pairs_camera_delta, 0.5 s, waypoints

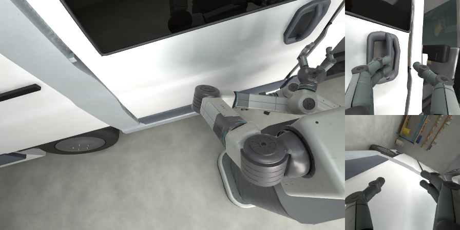R 387 -51 1005, -95 24 20, -17 15 -97, 76, tips 0 -47 146, 12 46 146, -12 46 147. L 582 -262 715, 32 -95 5, 91 30 -28, 45, tips 0 31 145, 12 -31 146, -12 -31 146. Camera 1854, -15 -36 -92

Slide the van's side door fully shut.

done
